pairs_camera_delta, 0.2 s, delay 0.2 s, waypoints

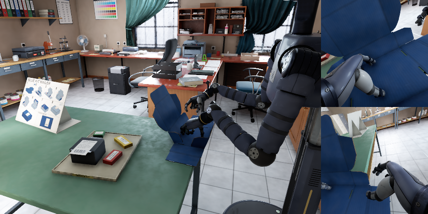R 210 21 1415, -34 85 -39, -85 -10 52, 60, tips 15 9 124, 23 84 126, 6 84 125, -10 40 66, -22 39 60. L 182 152 1197, 7 80 59, 93 16 -33, 91, tips 15 6 124, 24 -100 126, 6 -100 126, -10 -40 66, -22 -39 60. Base. Camera 1425, -1 -93 -37

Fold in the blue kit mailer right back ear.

R: position x=-40 y=+21 z=-24 rotation rx=+0.1 ry=-0.1 rz=-0.1 grip=-1 thumb thumb_x=+0 thumb_y=+0 thumb_z=+0 index index_x=+0 index_y=+1 index_z=+0 middle middle_x=+0 middle_y=+0 middle_z=+0 ring ring_x=+0 ring_y=+0 ring_z=-1 little little_x=+1 little_y=+0 little_z=-1 | L: position x=+1 y=+11 z=+2 rotation rx=-0.9 ry=+1.0 rz=-1.9 grip=+1 thumb thumb_x=+1 thumb_y=+0 thumb_z=+1 middle middle_x=+0 middle_y=-3 middle_z=+1 ring ring_x=+0 ring_y=+0 ring_z=-1 little little_x=+1 little_y=+0 little_z=-1 | base forward=+0 left=+0 turn_left=+0.0
